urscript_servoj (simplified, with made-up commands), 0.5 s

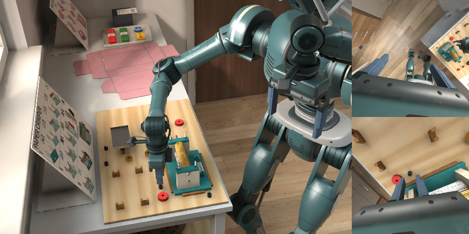R joints 53 39 -66 91 -117 89 91, 475 -204 61, -1 0 -100, -71 -71 1, 28. L joints 138 44 -107 96 -55 104 -129, 405 217 478, 0 0 -100, 0 -100 0, 110. Torso joints 414. Base. Camera 1103 657 1065, -51 -63 -58, -75 66 -4
right: servoj([0.9274, 0.6769, -1.1584, 1.5806, -2.0463, 1.5576, 1.5909])
right: rq_move(190)
left: servoj([2.4082, 0.7727, -1.8612, 1.6751, -0.9528, 1.8211, -2.2466])
left: rq_move(0)
set_torso([0.414])
set_base([0.000, 0.000, 0.0000])

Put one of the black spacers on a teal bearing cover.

right: servoj([0.8784, 0.6556, -1.1830, 1.5156, -2.0885, 1.4705, 1.5556])
